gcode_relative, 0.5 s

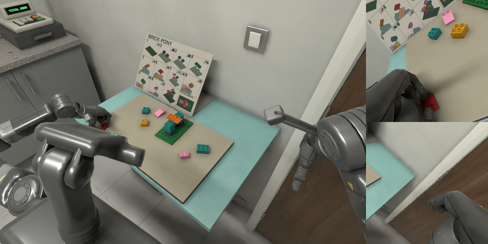R 421 -317 295, 0 0 -100, 100 0 0, 96, tips 15 -12 123, 21 106 124, 4 106 125, -13 107 122, -28 104 102. L 429 425 18, 2 0 -100, -100 0 -2, 8, tips 18 -31 106, 18 -62 108, 6 -44 72, -10 -40 64, -21 -39 58. Base. Camera 58 -241 681, 61 39 -69, 53 -85 -1

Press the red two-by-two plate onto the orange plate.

T1 G91 G1 X0.3 Y0.1 Z-0.1
T2 G91 G1 X34.8 Y-61.5 Z57.9 A-0.1 B0.0 C-0.9 S0.0
T2 M100 (thumb) -0.5 -2.3 0.0
T2 M100 (index) -0.5 1.9 0.0
T2 M100 (middle) 0.1 -0.1 -4.6
T2 M100 (ring) 0.1 0.1 -4.5
T2 M100 (little) 0.6 -0.7 -2.7
